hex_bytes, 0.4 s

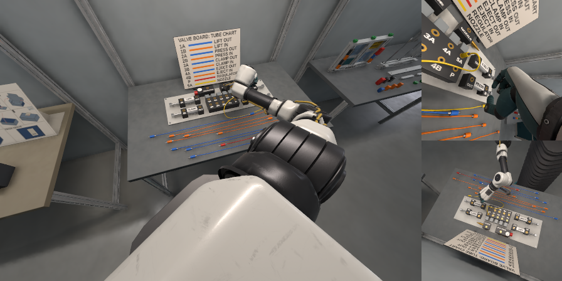R 232 562 648, 50 87 1, -1 0 100, 10, tips 17 30 107, 18 65 108, 6 44 74, -10 40 66, -22 39 60. Base. Head -45 60. Camera 695, 0 87 50, 100 0 0

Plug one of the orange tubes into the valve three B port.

7647B88BF7E27DC7C4E69800800800800800800800800800800800800800800800800800800800800
